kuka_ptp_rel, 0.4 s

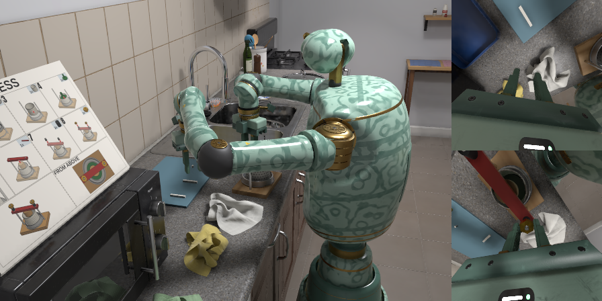R joints 102 7 -78 112 143 -125 -88, 331 26 161, -1 0 -100, -84 54 0, 28. L joints 102 40 -80 103 140 -126 56, 476 176 160, 1 0 -100, -80 -60 -1, 30. Torso joints 317. Base. Camera 59 1314 726, 24 -89 -39, -97 -25 -4

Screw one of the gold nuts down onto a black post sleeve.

R: PTP_REL {A1 -7.17, A2 -2.30, A3 6.45, A4 0.03, A5 5.32, A6 -14.61, A7 -36.87}
R: GRIP(24.6)
